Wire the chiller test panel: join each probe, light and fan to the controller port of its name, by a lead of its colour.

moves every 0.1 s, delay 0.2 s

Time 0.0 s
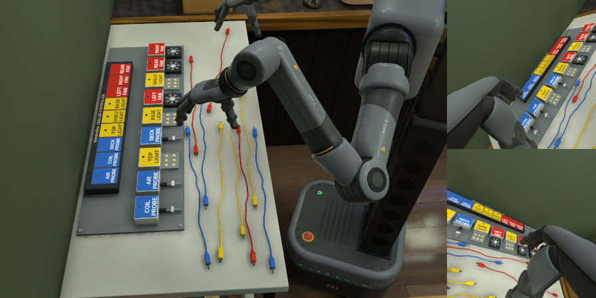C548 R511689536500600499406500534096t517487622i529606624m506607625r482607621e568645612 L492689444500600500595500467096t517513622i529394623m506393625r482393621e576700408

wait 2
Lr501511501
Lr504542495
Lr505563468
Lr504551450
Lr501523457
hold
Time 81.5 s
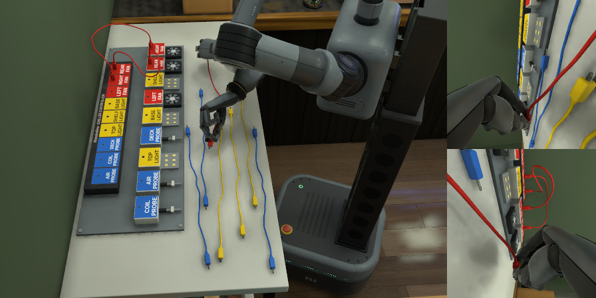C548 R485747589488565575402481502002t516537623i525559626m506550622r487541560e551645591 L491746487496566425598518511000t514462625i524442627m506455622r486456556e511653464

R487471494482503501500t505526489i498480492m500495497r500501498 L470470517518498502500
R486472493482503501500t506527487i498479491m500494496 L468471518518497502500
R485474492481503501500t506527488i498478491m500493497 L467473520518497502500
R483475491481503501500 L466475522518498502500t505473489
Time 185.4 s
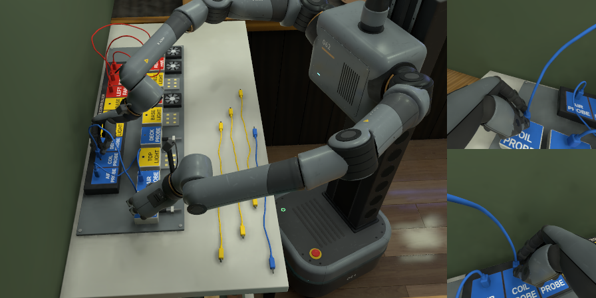C548 R414744471474582449415506553000t516538624i525560627m506546621r486544556e494679555 L449746424468581549573489567000t517462623i525440626m506454621r486457556e568683412

R500506500 L500506500
R500506500t507525490i498477491m500496498r500499500
Rt507529487i498474490m500495497 Lt505479491i498520491m500504497
Rt507533484i498472488m500493496 Lt506475489i498522490m500506496
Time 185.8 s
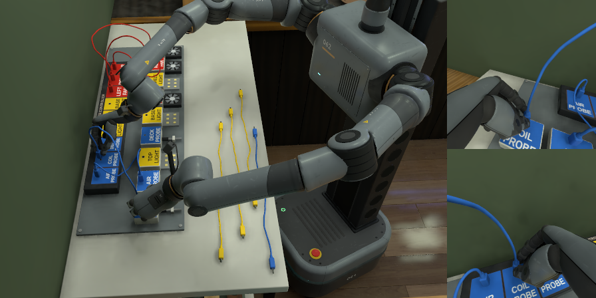C548 R415745471474582449415506553000t517538624i525560627m506546621r486544556e494680554 L449747424467581549573489567000t517462623i525440626m506454621r486457556e568684412

Rt508536481i498469486m500492494 Lt506471486i498524488m500507495
Rt509543473i497464482m500488491 Lt508463479i498529486m500510493r500500501
R500505499t510546469i497462480m500487490 L499504500t509456471i497533482m500513490
R500506498500501500500t511547468i497461479m500486490 L499505500500501499500
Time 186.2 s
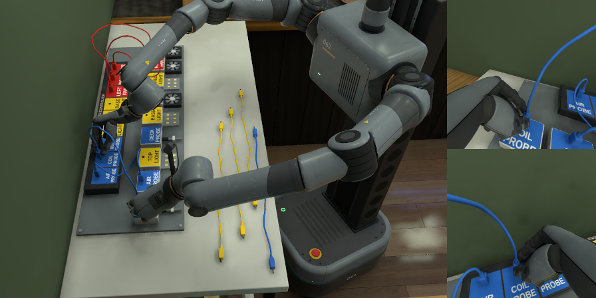C548 R415746471474582449415506553000t517540623i525561627m506545620r486543556e494680554 L449747424467581549573489567000t517461623i525440625m506455620r486457556e568684412

R501509497500506500500t511546469i497460479 L498507500500506499500t510457472i497535481m500513491
R502509497501512500500 L498508498500512500500
R503511497501515499500 L498510497500514500500
R502512497501513499500i497460478 L498511497500513499500
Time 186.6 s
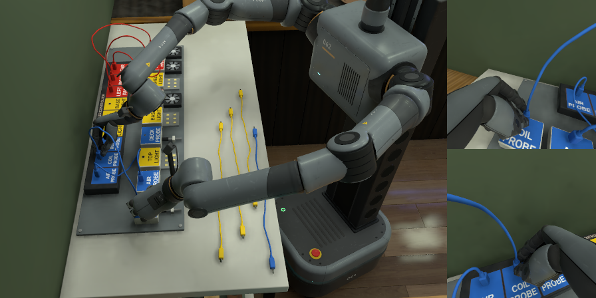C548 R415746471470581450419506558000t517541623i525561627m506544619r486543556e494680551 L449748424471581551577489562000t516460622i525439626m506457619r486457557e568690412

R501513498501502499500 L499512500500503499500
R499514500501491499500 L500513502500492499500
R498515501501486498500 L501513503500487499500
R497515500501487498500 L501514502500488498500
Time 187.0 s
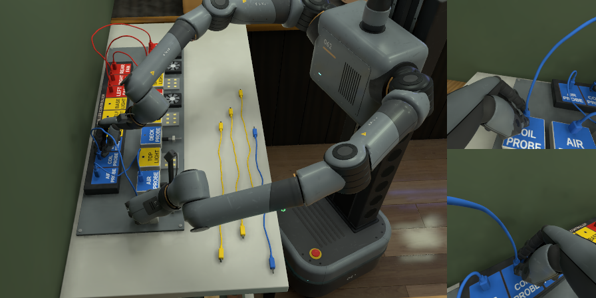C548 R416747470465581453425505566000t517542623i525562627m506543619r486543556e495681549 L449749424475580554583489555000t517460622i525439626m506457619r486457557e568693412

R498514499501497498500t510544470i497458478 L499511500500497498500
R500512499501508498500t508545468i497461481m500490492 L498511498499508498500
R501513498501514498500 L497512497499514498500
R500512498501514498500 L497512497499515499500
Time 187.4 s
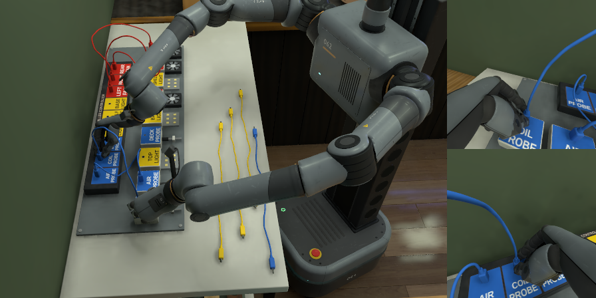C548 R415748471470581450419506558000t517543622i525563628m506541618r486543556e494681550 L449750424469580551577490563000t517459622i525439626m506458619r486457557e568691412

R500509499501510498500 L498508498500510499500
R499506500 L498505499
R499502501 L498502499
R499499501 L499498499
